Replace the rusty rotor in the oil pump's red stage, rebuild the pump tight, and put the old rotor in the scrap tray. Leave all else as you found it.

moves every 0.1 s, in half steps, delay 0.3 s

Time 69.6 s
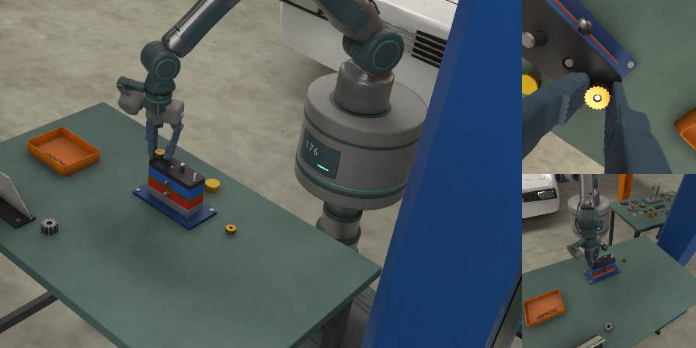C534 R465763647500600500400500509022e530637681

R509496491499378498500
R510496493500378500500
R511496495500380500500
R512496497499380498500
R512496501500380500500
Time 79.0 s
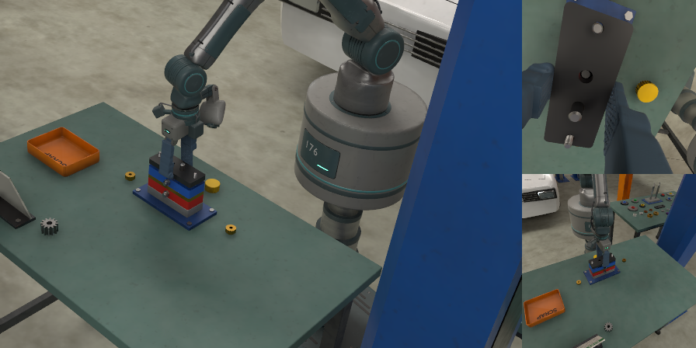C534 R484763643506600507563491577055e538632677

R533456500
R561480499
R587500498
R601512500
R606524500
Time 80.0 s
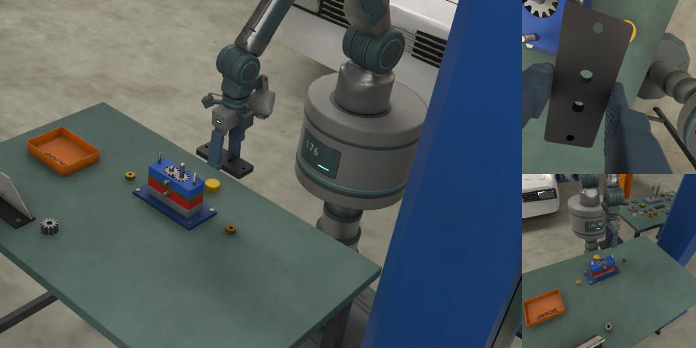C534 R515757643505600507563492577055e556619679

R531578501
R519580502
R511574504
R505562502
R503542501
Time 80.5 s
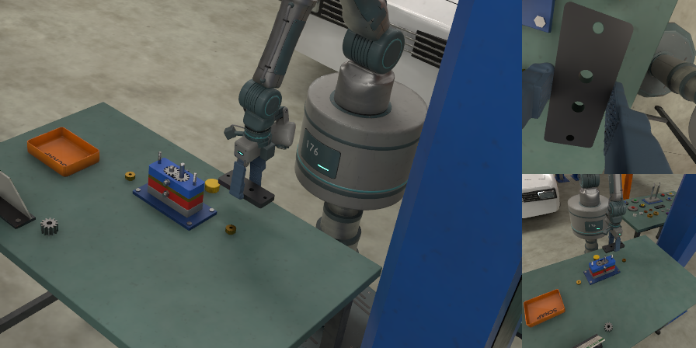C534 R528779642506600507563491577055e552628666

R501520502
R499508503
R499504503
R500502500
hold
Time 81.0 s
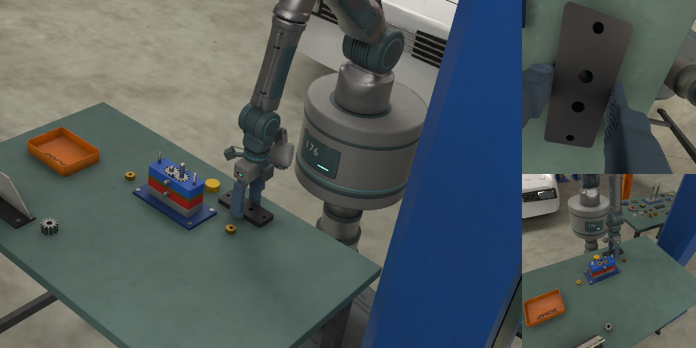C534 R529790642506600507563491577055e547636661

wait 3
R501498502
R501500502
hold
hold
R501502502500502500512
hold
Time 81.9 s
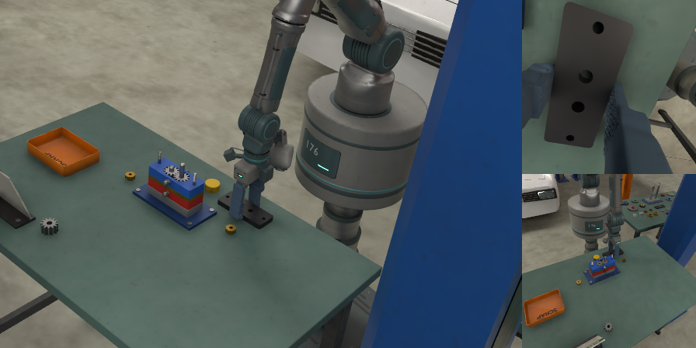C534 R529791642505600506563492577055e547636660

hold
R501500502
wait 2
R502494504
R504482505
R504458505
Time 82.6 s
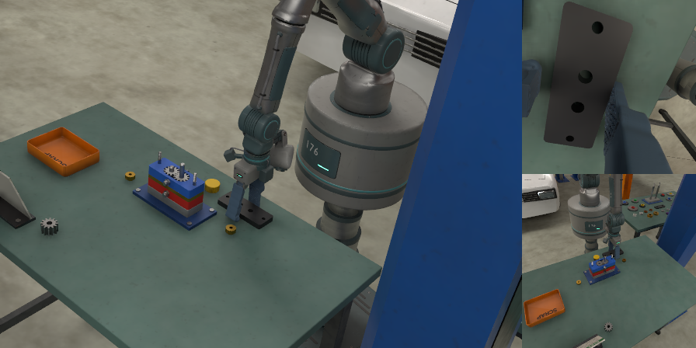C534 R529791642505600507564492577068e547637660

R502428504
R495408502
R484398503
R468402506
R449410508498498501500
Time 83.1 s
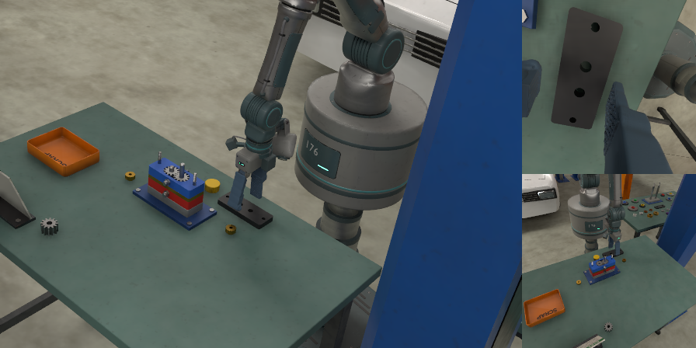C534 R529780643505600506564492577068e551630665

R429426508
R412446510497500503500
R402466512497502503500
R398480514495500504500
R396490513495500504500
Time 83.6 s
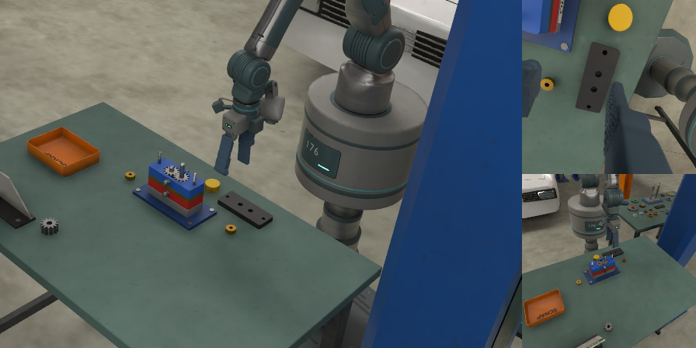C534 R514757644504600504563494577068e557618680

R398498512496500506500
R408512511
R423524509497500503500
R448540506
R474556505
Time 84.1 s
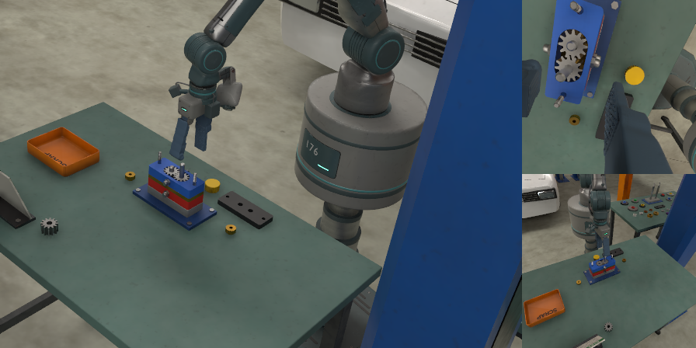C534 R489755647502600501563498577068e547623683

R494562501
R500558500
R502542499499500503500
R501524497
R501508497
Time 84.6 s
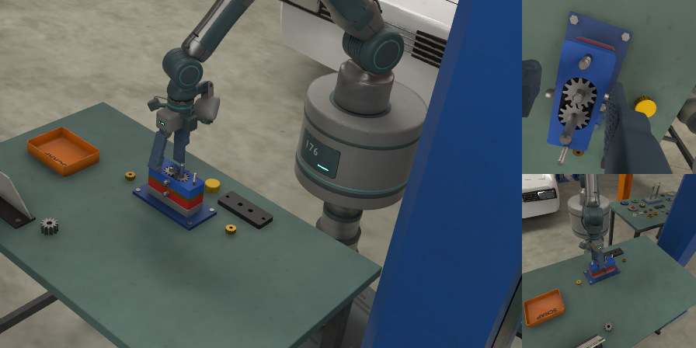C534 R479768648501600500564499577068e536632680

hold
hold
hold
R503496501500500500460
R503498501500500500460
R503498501500500500460
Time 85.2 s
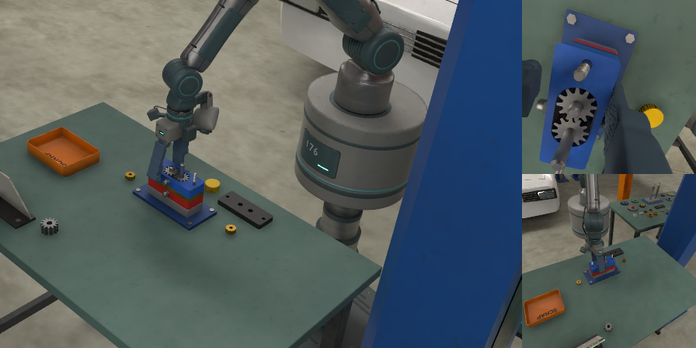C534 R479773648500600500564500577068e533636679

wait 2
R502496499501500502460
R503498501501500502490
R503498501500500500490
R503488501500500500490
R502472499
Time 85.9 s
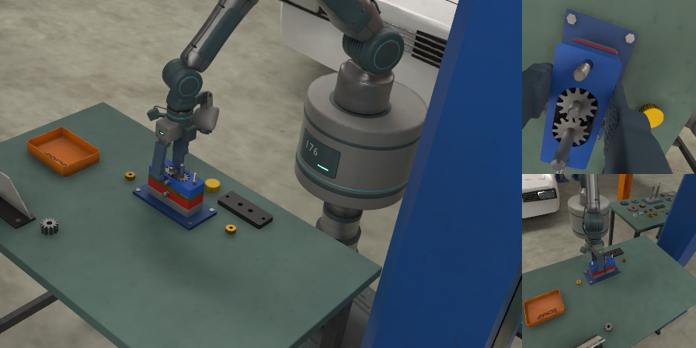C534 R479773648500600500564500577055e533636679

R502448499
R502428499
R502416499
R502416499
R503434483
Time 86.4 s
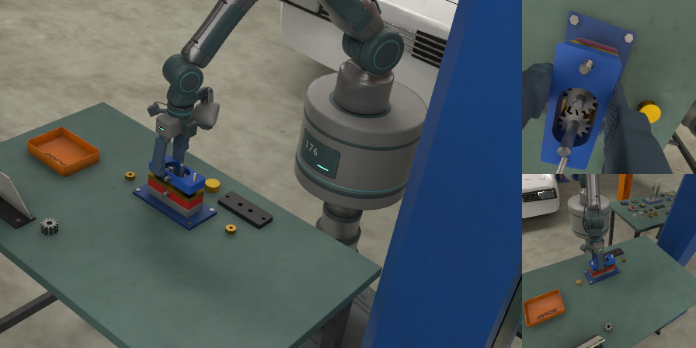C534 R478766648500600500564500577055e537631681

R505460458
R510488430
R511510409
R513522399
R512530398
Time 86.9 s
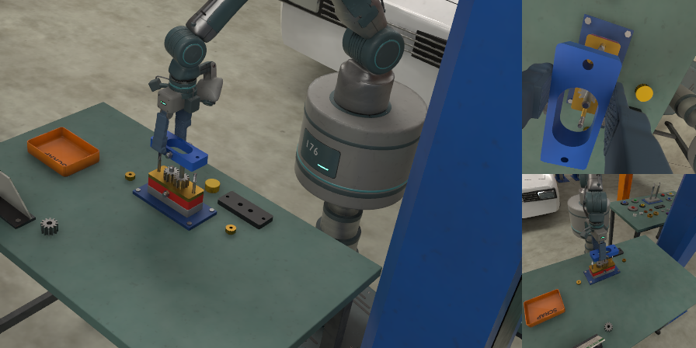C534 R479751642500600501564500577055e542627680

R512534396
R512538396
R513544399
R511550405
R510556412
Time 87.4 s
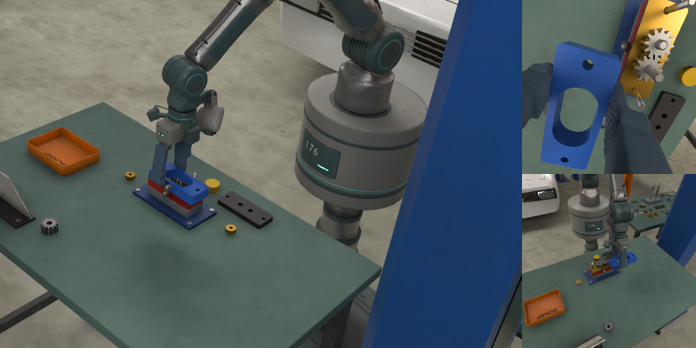C534 R481758618500600501564499577055e540637667

R508560426
R505566445
R504574465
R502570481
R502554495
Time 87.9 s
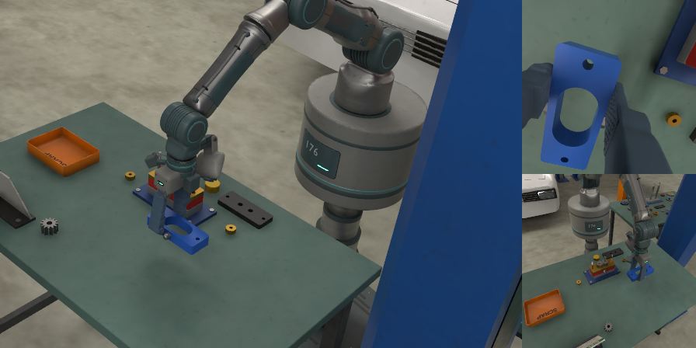C534 R484773593500600502564499577055e538655651

R499534503
R499516503
R499506503
hold
hold
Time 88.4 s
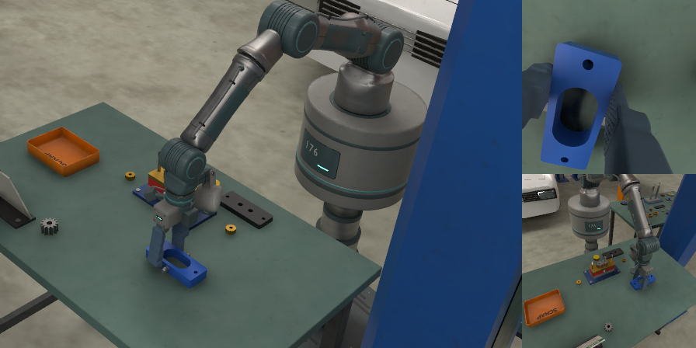C534 R485789588500600501564499577055e536668645

hold
R501500502
hold
hold
R501496502
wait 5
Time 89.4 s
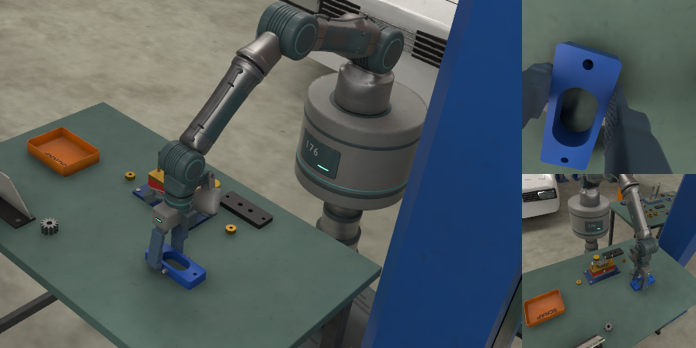C534 R484790588500600500564500577055e536669645

hold
hold
R501496502500500500512
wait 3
R502496504
R502488505
R505472506
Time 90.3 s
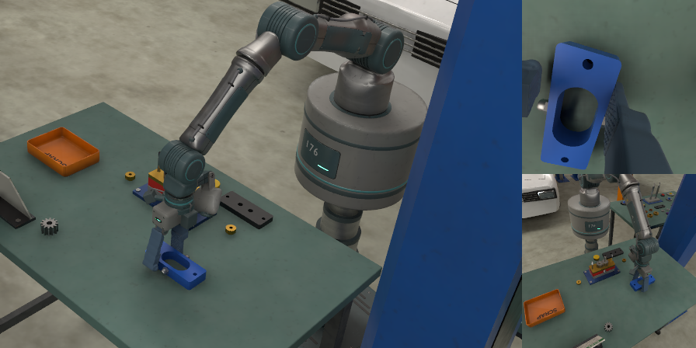C534 R484790587500600500564500577067e536669645

R503442507
R503416512500500500484
R501404530
R502410552
R503422573
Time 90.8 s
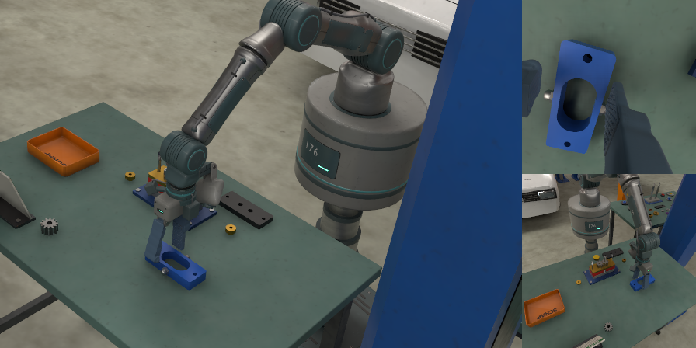C534 R485782588500600500564500577067e537664646

R504434586
R504446595
R504452599
R505460601
R503466602
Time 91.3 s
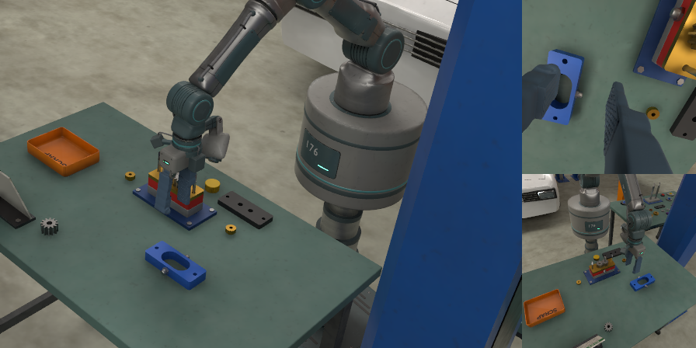C534 R485762605500600500564501577051e541644658

R504480599
R504496591
R505524568
R503546545
R501564522
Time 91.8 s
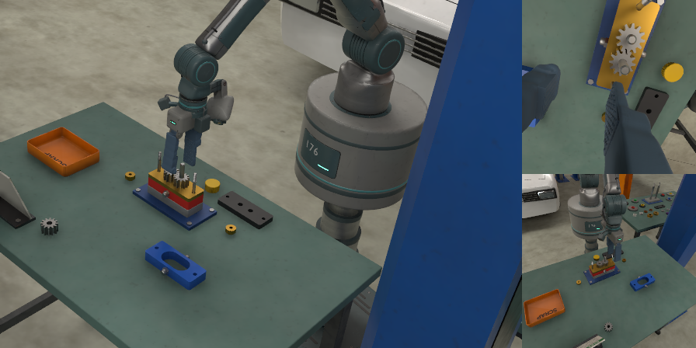C534 R486754633500600499564501577051e545627676

R502568508
R503558501
R502542499
R498524496
R496510495
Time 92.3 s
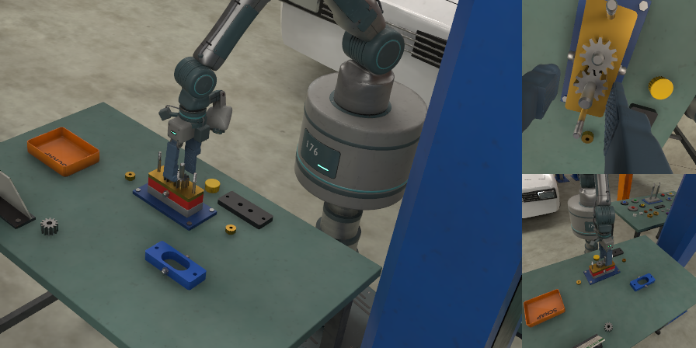C534 R486770639500600500564500577051e538633675

hold
R502498499
hold
hold
R503498501498500501460
R503498501498500501460
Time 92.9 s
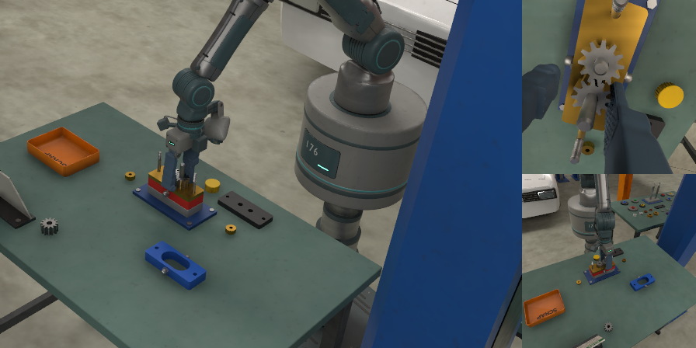C534 R486773638500600500564500577051e537636673

R501496502500500500460
R501496502500500500460
R503498501500500500468
hold
R503494501
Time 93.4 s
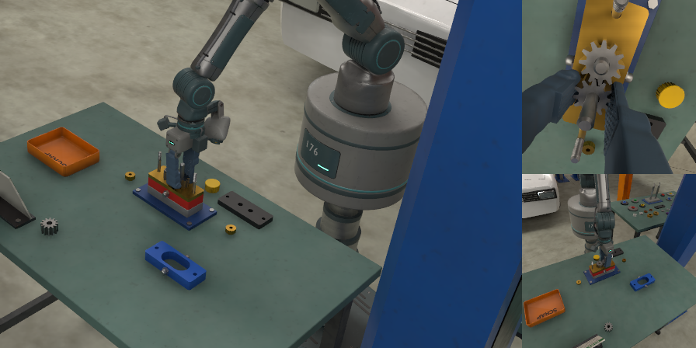C534 R485773638500600500564500577031e537636673

R503478501
R501460502
R500440500
R502428499
R503424501
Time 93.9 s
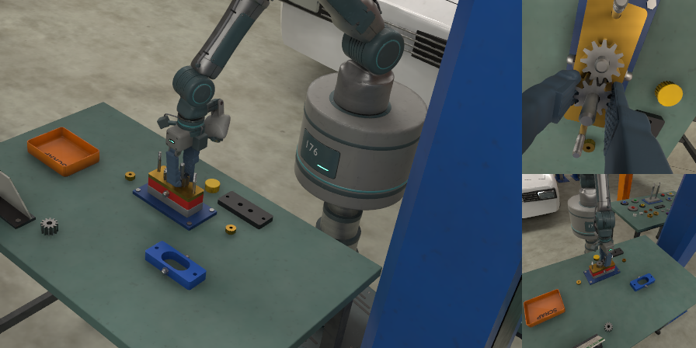C534 R485770638500600500564500577031e538634674

R505432496
R515452475
R529476452
R544498427
R552510412
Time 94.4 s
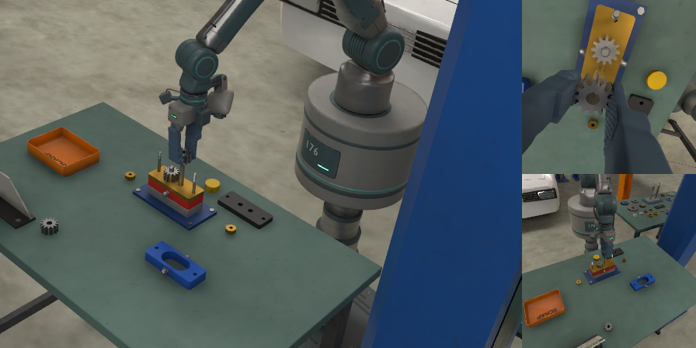C534 R486754637500600500564501577031e544626678

R556524406
R553536410
R546554422
R537568437
R527578457
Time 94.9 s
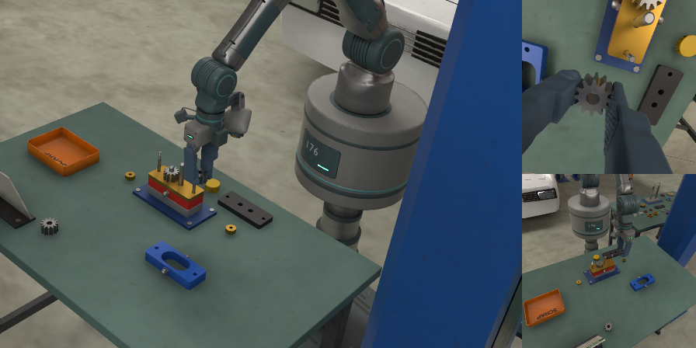C534 R499758614500600501564500577031e550631665

R516584473
R509586485
R504582494
R503564501
R502544504
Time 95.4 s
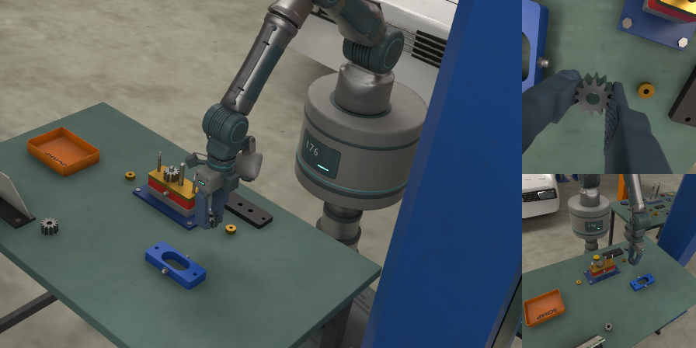C534 R505777603500600500564500577031e548641654

R502524504
R501512502
hold
hold
R501500502500498500521
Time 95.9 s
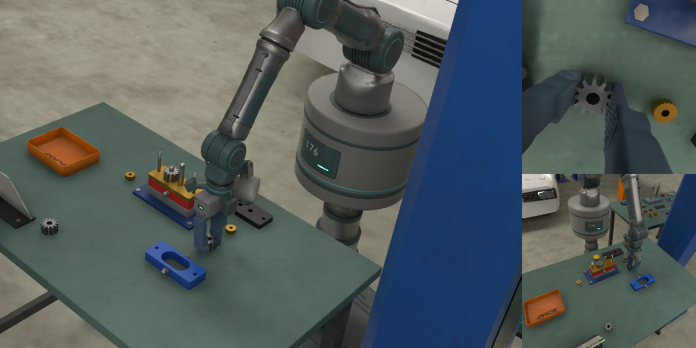C534 R506790602500600500564500577031e544651649

hold
hold
hold
hold
hold
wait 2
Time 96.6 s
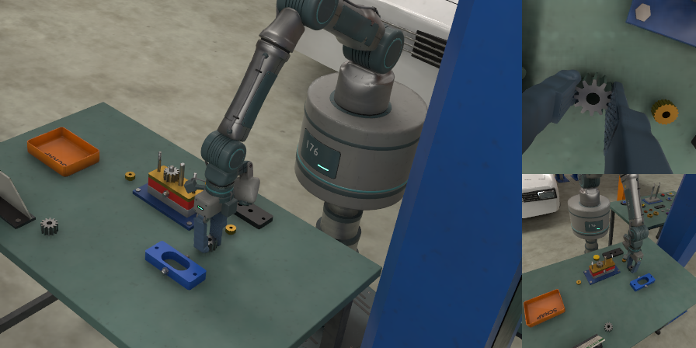C534 R506791602500600500563500578031e544652648

R502494504
R503486507
R504470509
R503442507
R501416506
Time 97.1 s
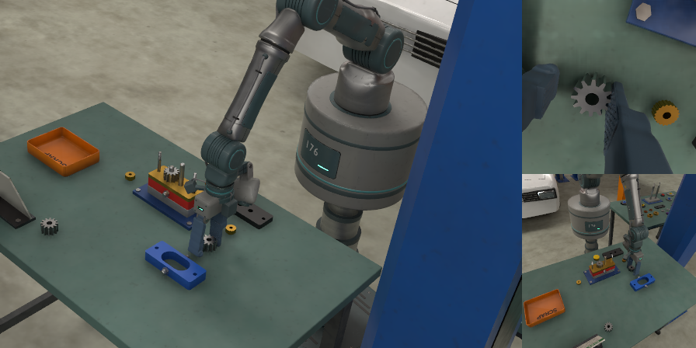C534 R506791602500600500563500578052e544651649

R496398511
R490394522
R476400539
R464414556
R455436574
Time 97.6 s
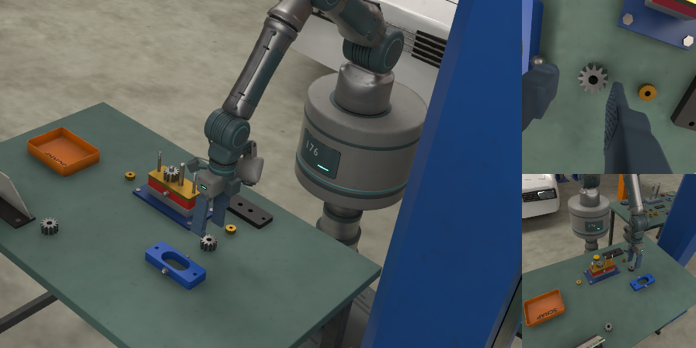C534 R506775604500600500563501578052e548640655

R448454583
R444474589
R443488592
R443500592
R447510586
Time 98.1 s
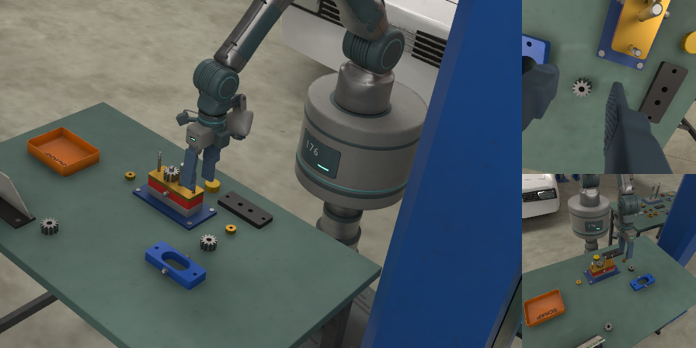C534 R496755619500600499563501578052e549628669

R459526569
R470542549
R486558526
R497566508
R502560499
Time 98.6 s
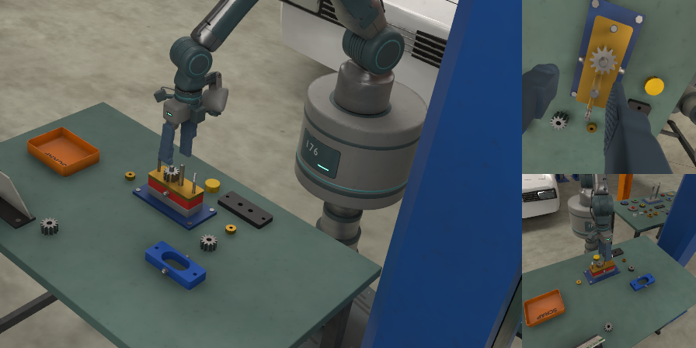C534 R482756641500600499563500578052e542628680

R501546497
R498526496
R498510496
hold
R502498499
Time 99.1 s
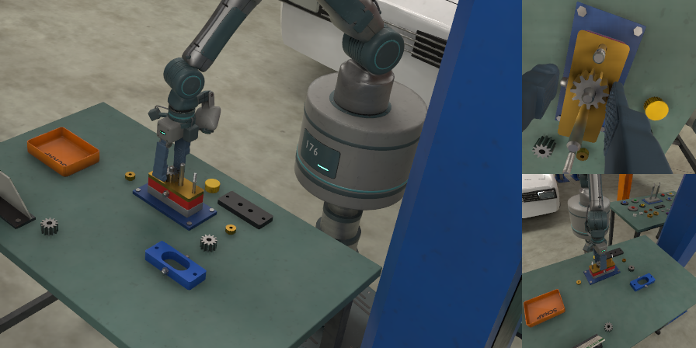C534 R479772644500600500563500578052e534636677

hold
hold
R503498501500500500460
R503498501500500500460
R503496501500500500460
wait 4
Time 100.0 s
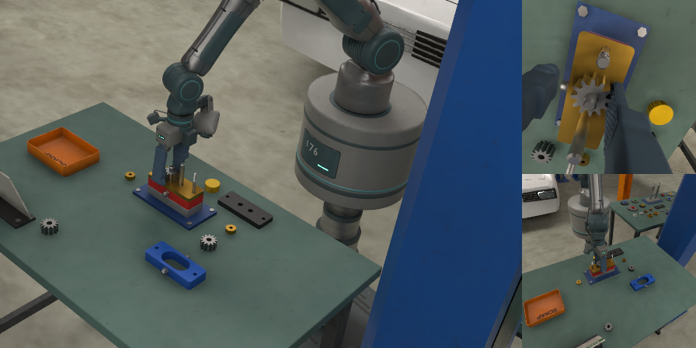C534 R479773644500600500563500578052e533637676

R502498499500500500466
R503498501
hold
R503494501
R503480501
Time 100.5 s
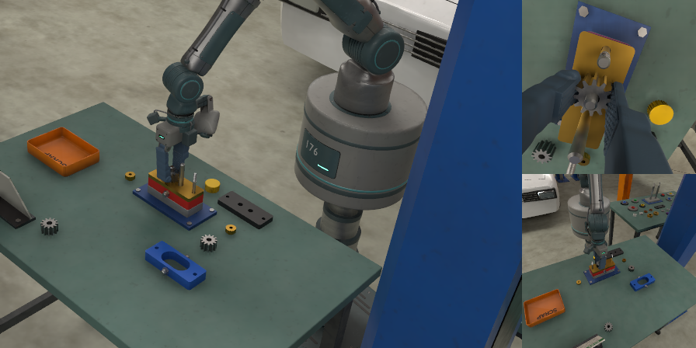C534 R479773644500600500563500578031e533637676

R500462500
R500440500
R501428502
R500424504
R492430510
R476450529
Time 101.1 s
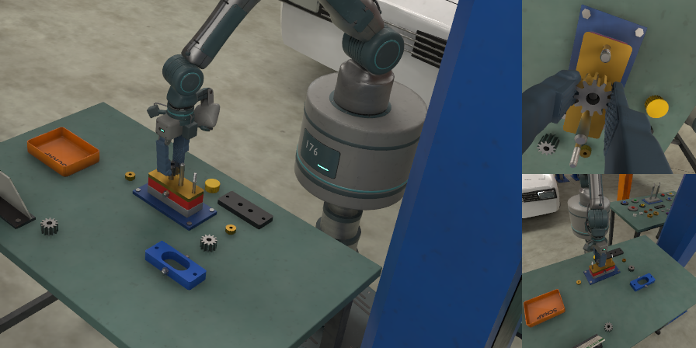C534 R479765644500600500563500578031e538631679

R458476548
R443506563
R435526574
R434542576
R436548576
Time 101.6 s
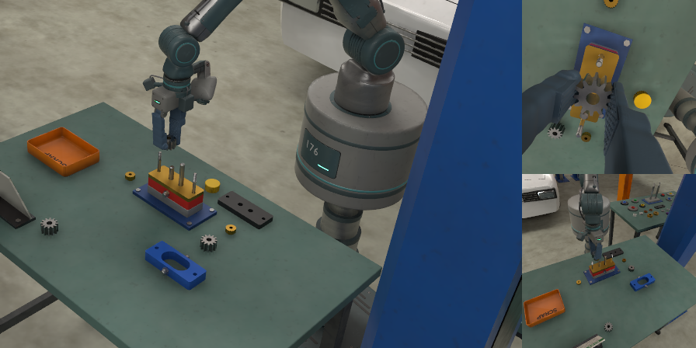C534 R474752649500600500563500578031e539628684

R440556571
R445560567
R451566557
R459570545
R473574532
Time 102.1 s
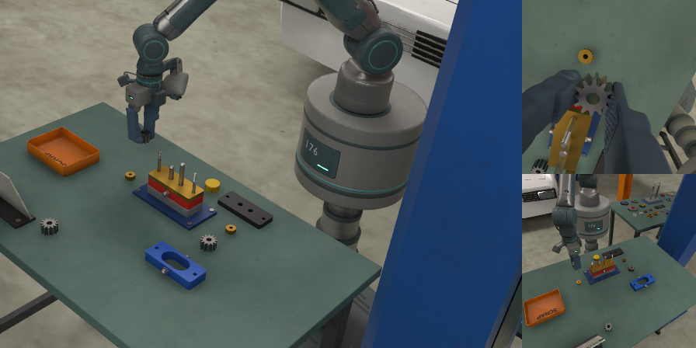C534 R455766670501600500563500578031e522641693

R485574520
R494562507499502503500
R500544500
R504524498501500502500
R504510500
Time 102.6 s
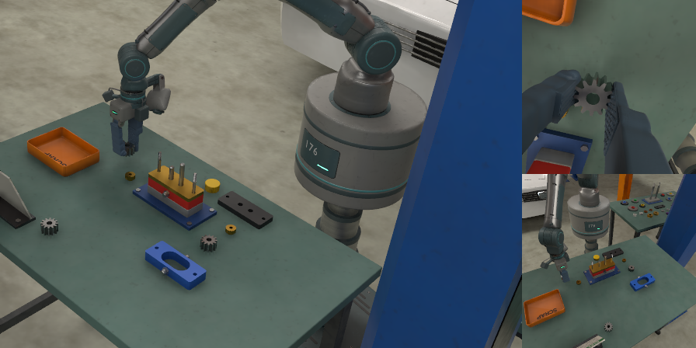C534 R446784680501600500563500578031e513653696

hold
R504500500
hold
hold
R502496499
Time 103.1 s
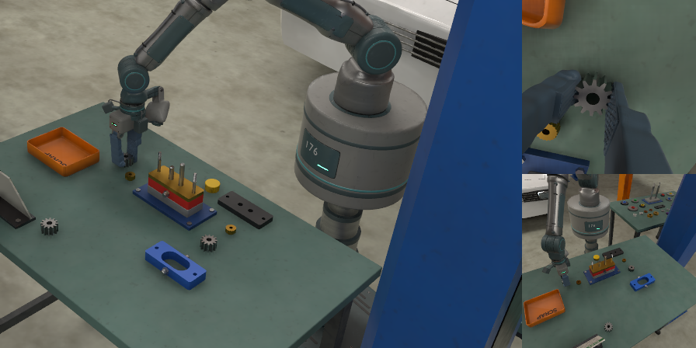C534 R446791680500600500564500577031e511657695

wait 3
R503498501500500500521
hold
hold
R502496499
hold
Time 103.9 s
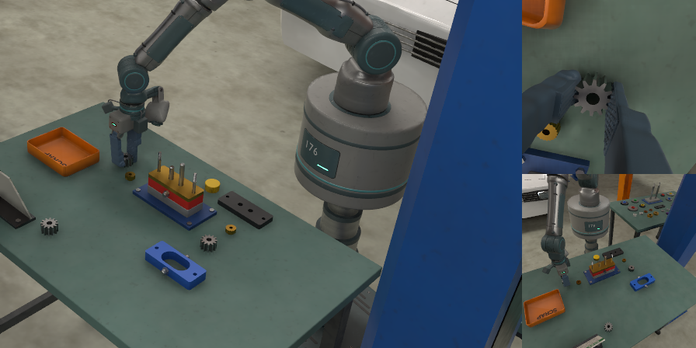C534 R446791680500600500563500577037e511657695

R505488502
R509478505
R509458505
R509440500500500500516
R519432485
